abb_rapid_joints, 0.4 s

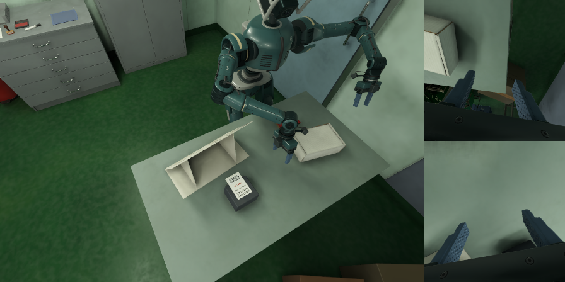R joints 97 38 -106 88 -94 71 -37, 557 -194 136, 21 -1 -98, 98 -1 21, 85. L joints 112 77 -115 109 89 -60 22, 483 361 181, 40 -15 -90, 19 98 -8, 60. Torso joints 414. Base. Camera 868 -707 988, -50 23 -83, 41 91 1
T_ROB_R: MoveAbsJ [97.1,37.8,-105.7,88.5,-93.9,71.4,-37.2], vmax, fine, tool0;
T_ROB_R: g_MoveTo 84.9;
T_ROB_L: MoveAbsJ [111.7,77.5,-114.7,109.1,88.6,-60.3,22.2], vmax, fine, tool0;
T_ROB_L: g_MoveTo 59.7;
Set_torso [414.0];
Set_base [0.0,0.0,0.0];

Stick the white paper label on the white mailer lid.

T_ROB_R: MoveAbsJ [95.1,42.9,-104.2,74.2,-89.5,70.7,-61.0], vmax, fine, tool0;
T_ROB_R: g_MoveTo 93.1;
T_ROB_L: MoveAbsJ [111.7,77.5,-114.7,109.1,88.5,-60.2,22.2], vmax, fine, tool0;
Set_base [0.1,0.0,0.0];
